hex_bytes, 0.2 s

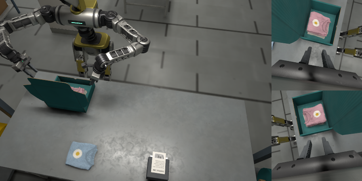R -654 976 753, 41 90 -14, -19 -6 -98, 35. L -270 977 695, -43 90 0, 14 7 99, 35. Base. Camera 1207, 0 84 54, 100 0 0

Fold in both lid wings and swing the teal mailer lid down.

7908E07238099137FDA1F78B71B7257EB91C7DFA2C800800800
